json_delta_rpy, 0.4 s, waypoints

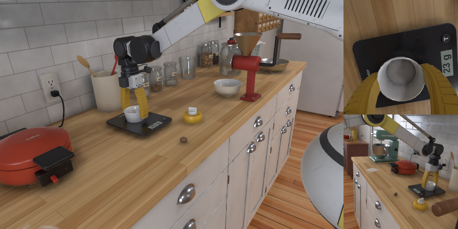R 3 -767 36, 0 0 -100, 0 100 0, 75. Camera 602 -93 417, -71 -58 -40, -61 79 -5

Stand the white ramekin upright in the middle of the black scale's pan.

{"arm": {"position": {"x": 0.0, "y": 0.3, "z": -1.2}, "grip": 0.89}}
